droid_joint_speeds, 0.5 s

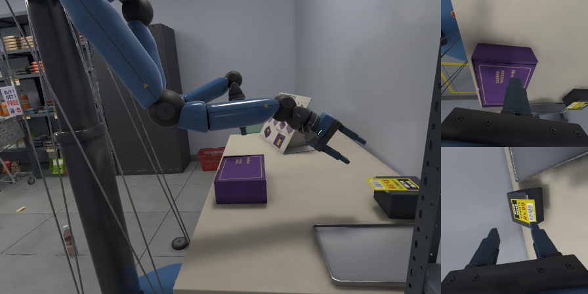R joints -12 21 70 -28 -40 -55, 728 -150 982, 81 -14 -57, -56 9 -82, 56. L joints 7 -1 112 22 -105 -98, 442 177 978, 12 -36 -93, 98 -12 17, 0. Torso joints 806. Base. Camera 413 -836 1222, -7 96 -28, 99 4 -9

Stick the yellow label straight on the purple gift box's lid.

[0.00, -0.01, 0.03, 0.00, -0.01, 0.00, 0.40, 0.00, -0.01, 0.02, 0.00, 0.00, 0.00, 1.00, 0.000, 0.002, 0.000, 0.000]
